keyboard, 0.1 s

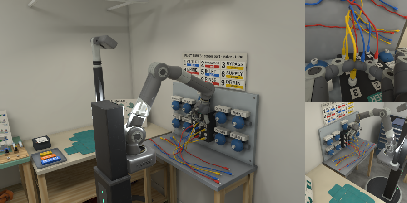R 314 564 1664, -13 94 32, -54 -34 77, 0, tips 0 -14 157, 30 103 173, 0 4 160, -30 94 176. Base. Camera 810, -1 23 97, 100 4 0

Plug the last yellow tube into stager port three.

> d2 w1
